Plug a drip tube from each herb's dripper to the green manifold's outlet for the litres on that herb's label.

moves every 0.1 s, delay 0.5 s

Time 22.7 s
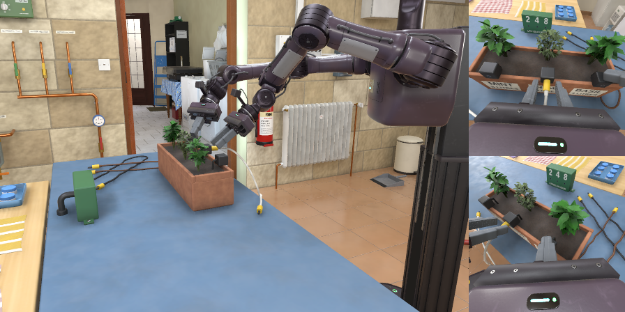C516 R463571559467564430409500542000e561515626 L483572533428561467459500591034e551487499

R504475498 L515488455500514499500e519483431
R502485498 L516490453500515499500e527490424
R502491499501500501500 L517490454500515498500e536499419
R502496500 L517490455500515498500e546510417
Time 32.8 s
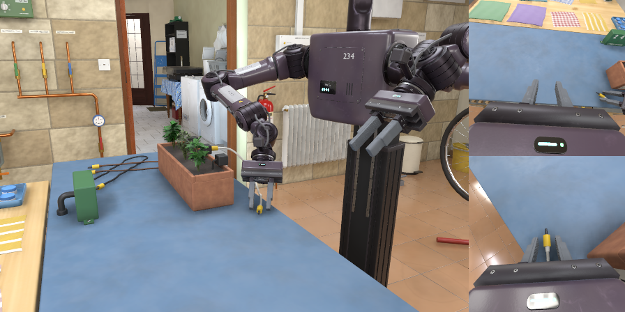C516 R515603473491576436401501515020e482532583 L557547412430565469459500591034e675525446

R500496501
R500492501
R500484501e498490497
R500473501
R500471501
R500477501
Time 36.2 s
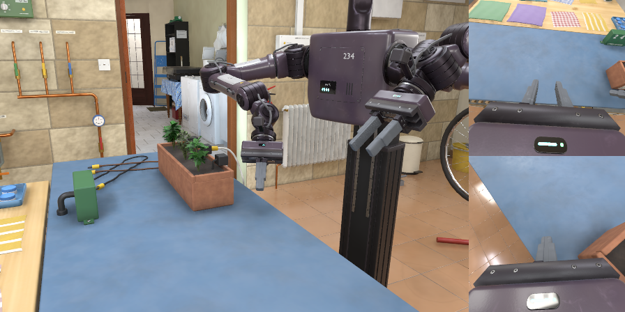C516 R515590473491576436401501515000e481525582 L557547412430565469459500591034e675525446

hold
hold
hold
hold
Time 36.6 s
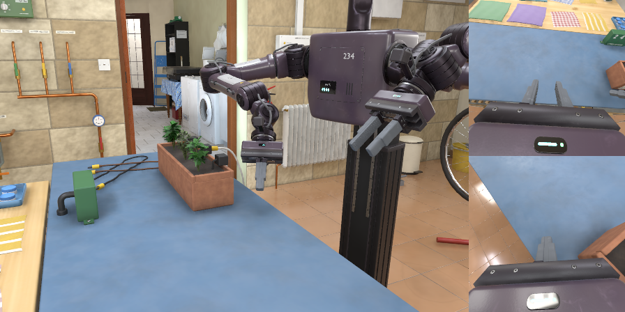C516 R515590473491576436401501515000e481525582 L557547412430565469459500591034e675525446

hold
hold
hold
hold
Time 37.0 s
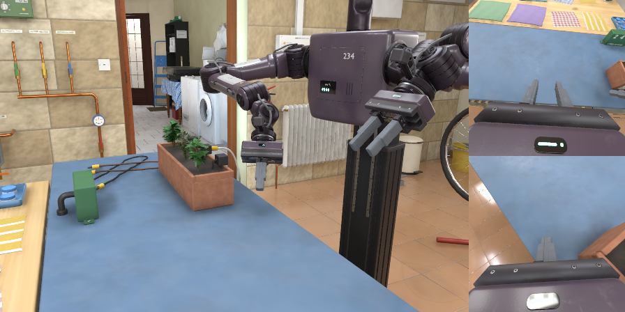C516 R515590473491576436401501515000e481525582 L557547412430565469459500591034e675525446

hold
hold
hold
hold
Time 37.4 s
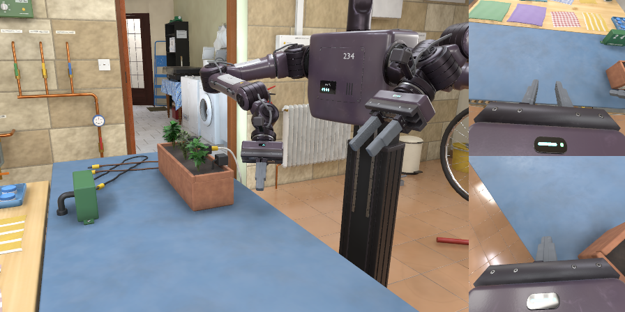C516 R515590473491576436401501515000e481525582 L557547412430565469459500591034e675525446

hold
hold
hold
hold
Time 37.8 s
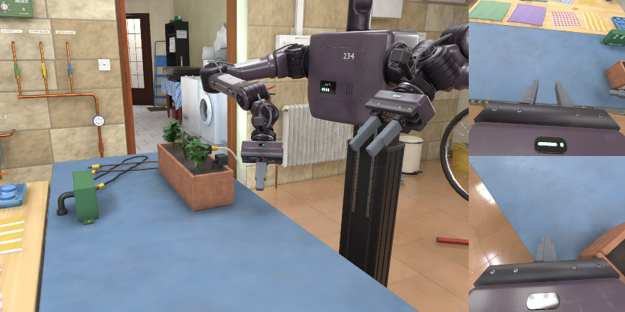C516 R515590473491576436401501515000e481525582 L557547412430565469459500591034e675525446

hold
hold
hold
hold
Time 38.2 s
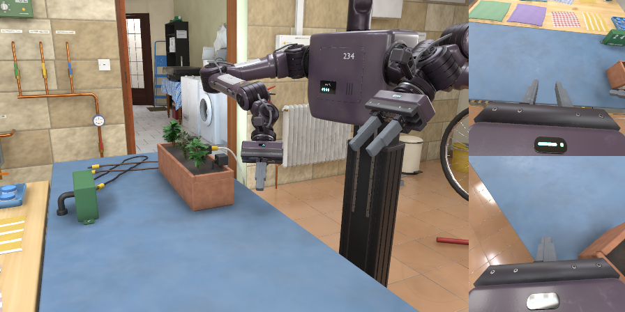C516 R515590473491576436401501515000e481525582 L557547412430565469459500591034e675525446

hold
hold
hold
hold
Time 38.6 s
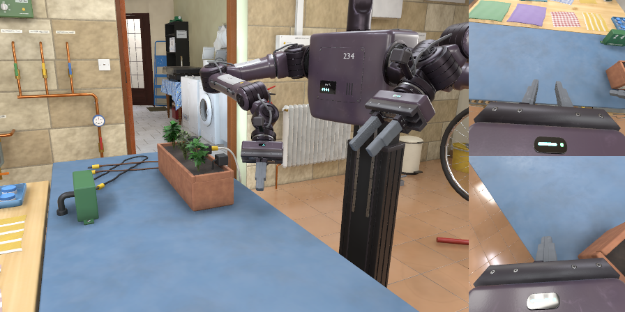C516 R515590473491576436401501515000e481525582 L557547412430565469459500591034e675525446

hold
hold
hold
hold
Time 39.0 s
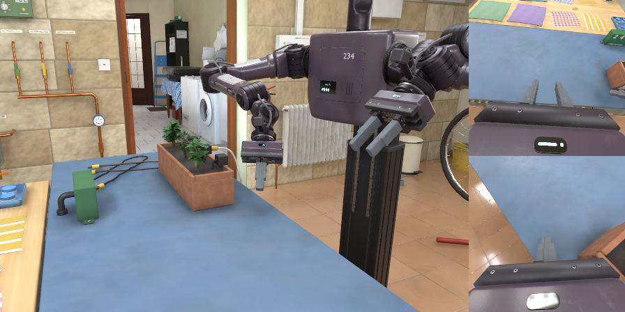C516 R515590473491576436401501515000e481525582 L557547412430565469459500591034e675525446

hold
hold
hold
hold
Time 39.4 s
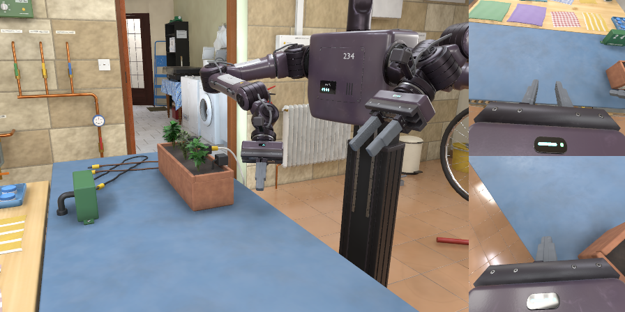C516 R515590473491576436401501515000e481525582 L557547412430565469459500591034e675525446

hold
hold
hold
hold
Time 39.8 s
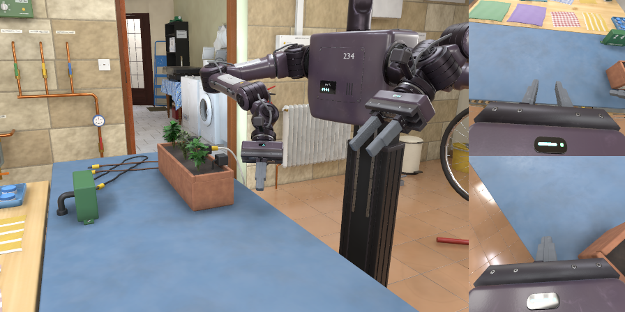C516 R515590473491576436401501515000e481525582 L557547412430565469459500591034e675525446

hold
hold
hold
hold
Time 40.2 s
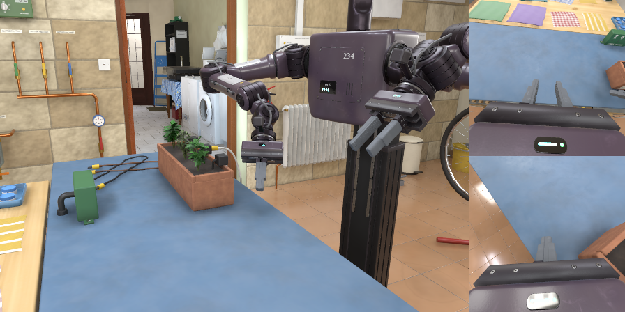C516 R515590473491576436401501515000e481525582 L557547412430565469459500591034e675525446

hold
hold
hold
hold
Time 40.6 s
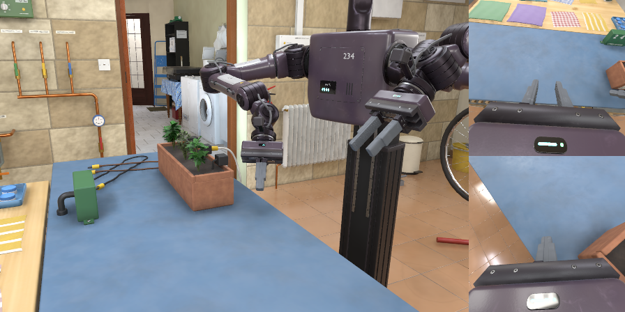C516 R515590473491576436401501515000e481525582 L557547412430565469459500591034e675525446

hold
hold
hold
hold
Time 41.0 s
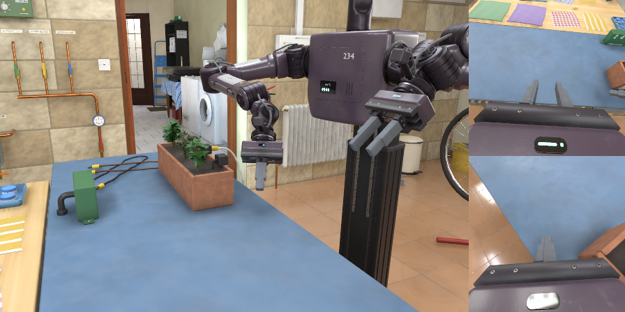C516 R515590473491576436401501515000e481525582 L557547412430565469459500591034e675525446

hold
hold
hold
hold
